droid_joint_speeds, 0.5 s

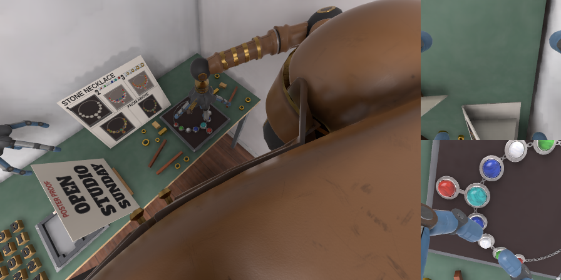R joints 69 83 -115 129 68 -75 86, 484 -299 92, 0 1 -100, 93 -38 0, 34, tips 0 -27 162, 143 0 160, 0 27 163, -146 0 157. L joints 60 72 -84 83 82 -88 -111, 737 418 168, 2 -20 -98, 68 72 -14, 190, tips 0 105 179, 105 0 179, 0 -105 179, -105 0 179. Torso joints 449. Base. Camera 84 -36 810, 31 -25 -92, -61 -79 0

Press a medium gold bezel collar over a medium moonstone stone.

[0.15, 0.17, -0.09, -0.08, 0.10, 0.19, -0.91, 0.83, 0.000, 0.000, 0.000, 0.000, 0.000, 0.000, 0.000, 0.000, 0.000, 0.000, 0.000, 0.000, 0.00, 0.00, 0.00, 0.00, 0.00, 0.00, 0.00, 0.03, 0.000, 0.000, 0.000, 0.000, 0.000, 0.000, 0.000, 0.000, 0.000, 0.000, 0.000, 0.000, 0.001, 0.000, 0.000, 0.000]
